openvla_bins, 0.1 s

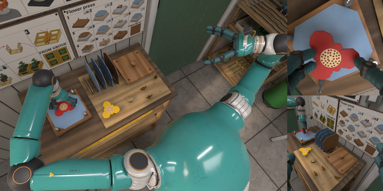R 251 -193 683, -95 -7 31, 17 -94 30, 126, tips 0 -75 146, 12 74 147, -12 74 147. L -367 46 824, -11 43 90, 99 -3 13, 61, tips 0 40 146, 12 -39 146, -12 -39 146. Base. Camera 892, 10 -43 -89

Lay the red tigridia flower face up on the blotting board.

128 128 128 128 128 128 255 128 128 128 128 128 128 128 128 128 127 129 129 128 128 128 93 128 128 128 128 128 128 128 128 128 128 128 128
